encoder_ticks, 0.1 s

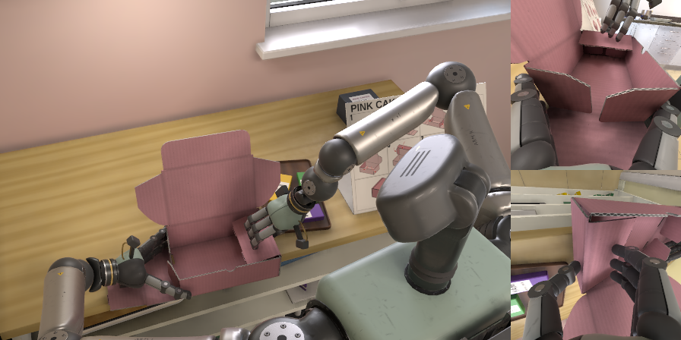R joints 117 23 -111 125 -53 -10 104, 481 19 941, 36 32 -88, -2 94 34, 44, tips 0 -32 145, 23 32 147, 0 29 147, -23 29 146. L joints 77 61 -100 79 -31 69 127, 535 224 891, -10 -96 -25, -99 11 0, 126, tips 0 95 132, 23 -94 137, 0 -90 139, -23 -87 141. Torso joints 659. Base. Camera -246 496 1920, 64 -39 -67, -49 -87 3
3381,2309,781,3474,1447,1930,3231,44,0,-32,145,23,32,147,0,29,147,-23,29,146,2924,2738,905,2951,1690,2830,3496,126,0,95,132,23,-94,137,0,-90,139,-23,-87,141,659,0,0,2048

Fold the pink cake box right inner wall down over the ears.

3378,2308,779,3473,1450,1927,3228,43,0,-31,145,23,27,146,0,29,147,-23,29,146,2948,2713,873,2928,1675,2859,3473,126,0,94,133,23,-97,134,0,-91,139,-23,-90,140,659,0,0,2048
